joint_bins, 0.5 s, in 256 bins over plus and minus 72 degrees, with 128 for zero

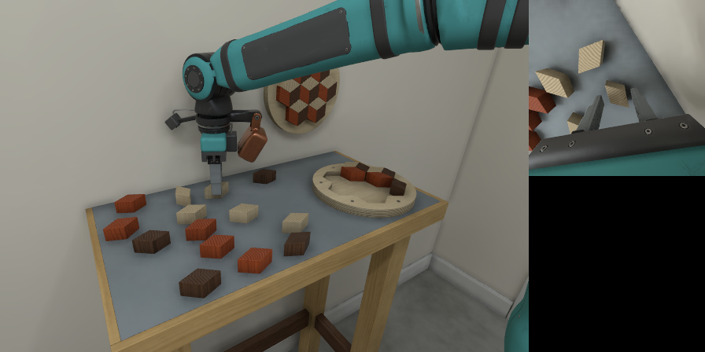R joints -37 3 105 0 72 139, 550 371 33, 0 0 -100, 98 -21 0, 49. Camera -51 461 342, 85 -28 -44, -30 -95 2

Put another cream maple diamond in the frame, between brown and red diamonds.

128 128 126 128 131 128 53
